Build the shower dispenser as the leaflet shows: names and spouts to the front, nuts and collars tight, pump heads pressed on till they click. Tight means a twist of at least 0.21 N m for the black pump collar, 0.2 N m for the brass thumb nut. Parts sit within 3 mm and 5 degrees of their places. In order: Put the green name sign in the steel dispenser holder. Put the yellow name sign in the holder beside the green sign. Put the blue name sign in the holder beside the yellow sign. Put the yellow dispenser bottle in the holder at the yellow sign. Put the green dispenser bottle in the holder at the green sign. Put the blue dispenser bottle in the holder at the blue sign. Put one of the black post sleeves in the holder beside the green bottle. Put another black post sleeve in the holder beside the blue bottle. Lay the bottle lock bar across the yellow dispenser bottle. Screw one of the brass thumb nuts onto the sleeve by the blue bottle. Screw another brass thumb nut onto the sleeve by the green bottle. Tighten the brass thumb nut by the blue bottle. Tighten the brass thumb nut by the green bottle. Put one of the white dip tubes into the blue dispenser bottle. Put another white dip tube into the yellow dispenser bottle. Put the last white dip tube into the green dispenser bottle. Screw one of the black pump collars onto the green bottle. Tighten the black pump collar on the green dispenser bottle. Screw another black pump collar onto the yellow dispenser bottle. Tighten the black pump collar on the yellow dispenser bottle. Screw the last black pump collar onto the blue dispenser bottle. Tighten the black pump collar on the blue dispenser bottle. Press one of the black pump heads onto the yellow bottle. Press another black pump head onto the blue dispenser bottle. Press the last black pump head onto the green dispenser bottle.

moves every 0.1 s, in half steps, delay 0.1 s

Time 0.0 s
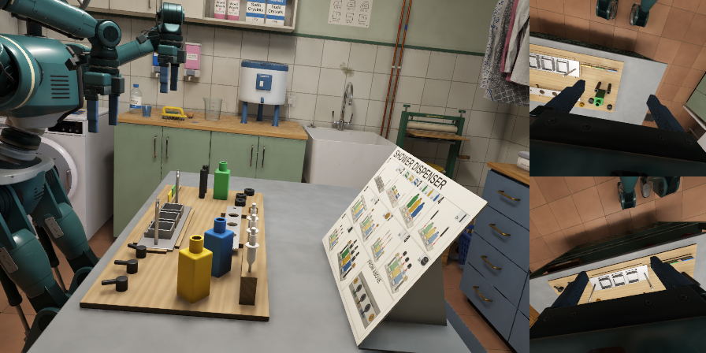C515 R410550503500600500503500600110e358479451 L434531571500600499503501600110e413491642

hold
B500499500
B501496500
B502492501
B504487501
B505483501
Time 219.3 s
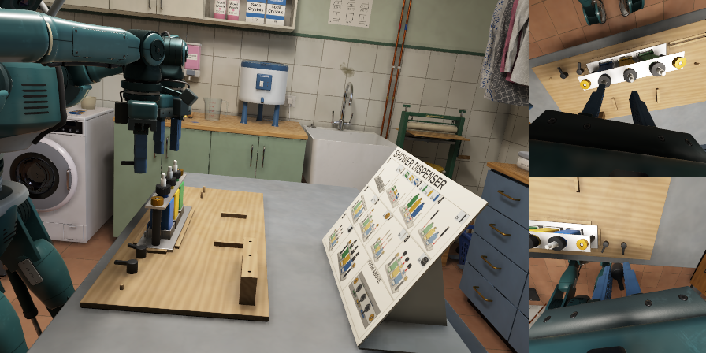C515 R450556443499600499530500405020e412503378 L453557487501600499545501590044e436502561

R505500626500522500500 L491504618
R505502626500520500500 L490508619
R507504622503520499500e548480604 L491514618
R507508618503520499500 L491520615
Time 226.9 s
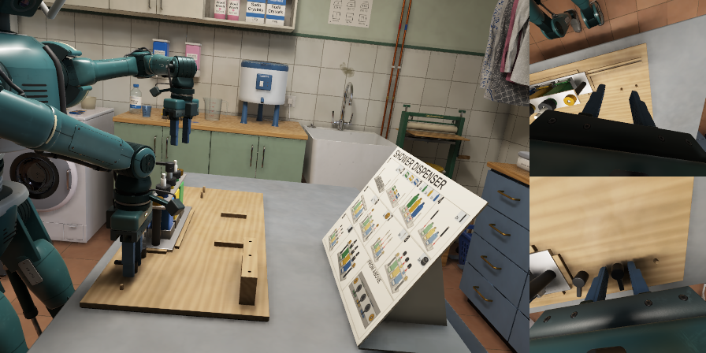C515 R449604434500600500501500400035e413521375 L448566554501600499545500590044e403514615

hold
hold
hold
hold
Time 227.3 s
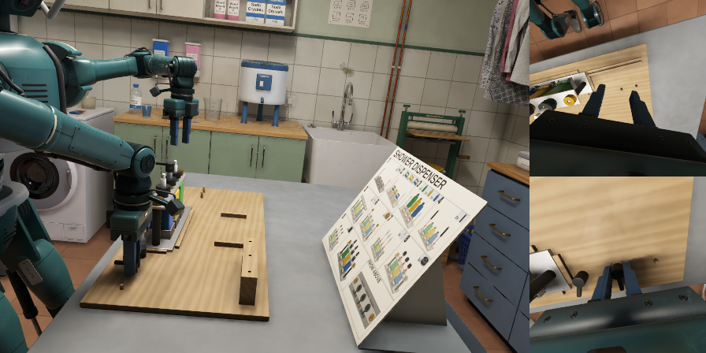C515 R449604434500600500501500400020e413521375 L448566554501600499545500590044e403514615

hold
R500494500
R499484502
R500464507
R502438513e497472501
R502416520e500464504
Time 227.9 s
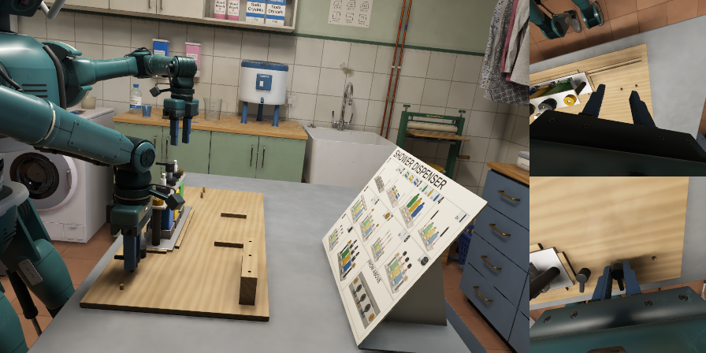C515 R449600435500600500501500400020e412520374 L448566554501600499545500590044e403514615

R503398527e500456507
R502392532e505452515
R502388532e506452517
R504392537e510454522
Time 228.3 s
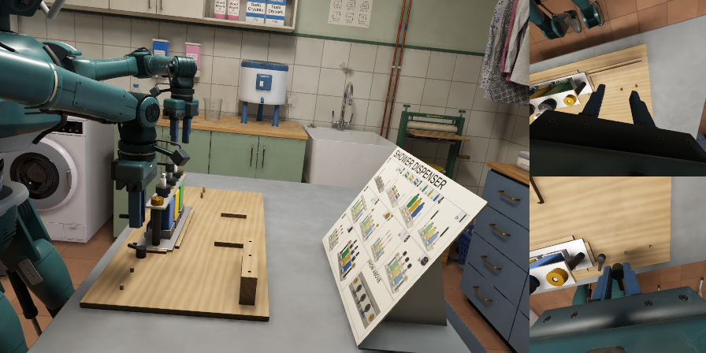C515 R449580440501600500501500400020e412510376 L448566554501600499545500590044e403514615

R504404544502500501500e515456530
R507426560e528458544
R508452581e544464563
R511480597e554472578
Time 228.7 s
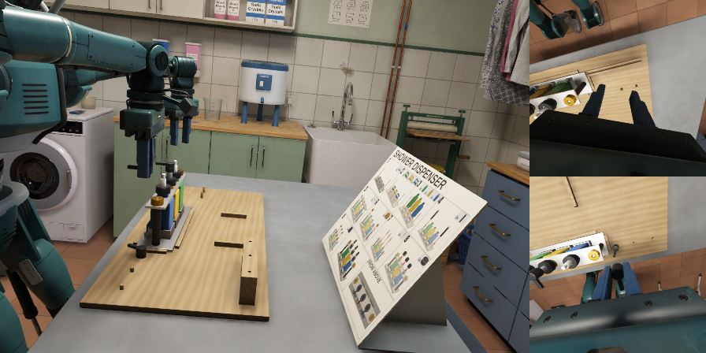C515 R450559450500600500501500400020e416500383 L448566554501600499545500590044e403514615

R511500604500498500500
R510516594
R508530570
R505534540
